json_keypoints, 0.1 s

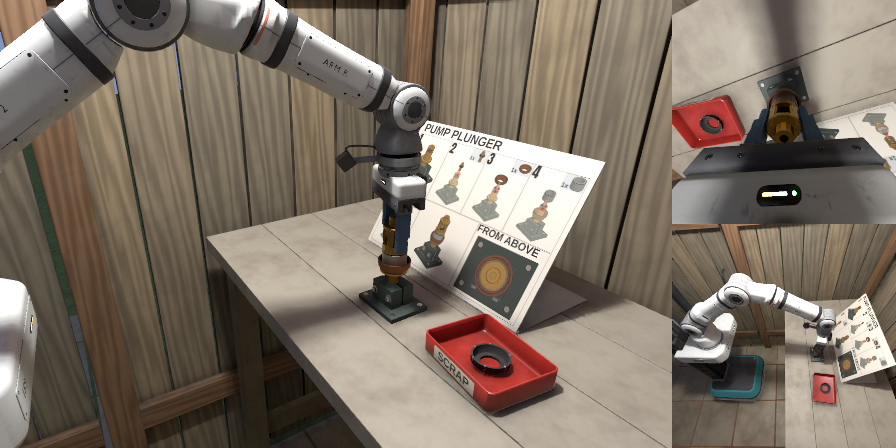R 728 -52 127, 0 0 -100, 20 98 0, 41. Camera 304 -634 463, 43 81 -39, 88 -47 -1
{"arm": {"points": [728.0, -51.8, 247.1, 721.7, -81.4, 127.1, 734.1, -22.1, 127.1]}}

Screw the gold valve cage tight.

{"arm": {"points": [728.2, -51.8, 246.8, 712.1, -71.0, 126.8, 744.1, -32.5, 126.8]}}
